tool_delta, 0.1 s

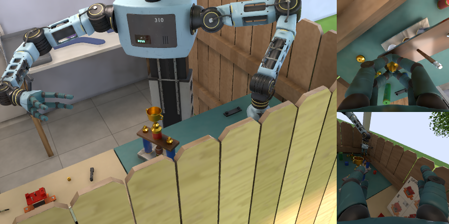R -421 647 875, 93 7 -37, -32 -35 -88, 112, tips 19 -66 131, 19 66 131, -19 66 131, -19 -66 131. L 272 879 949, 0 100 0, -100 0 8, 0, tips 18 2 129, 19 -4 130, -19 -3 130, -19 3 130. Base. Camera 1035, -5 62 78, 100 8 0

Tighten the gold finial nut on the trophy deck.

R500500500500500500500 L501500499500500572500t500476483i500537469m500536470r500465470 B500500500
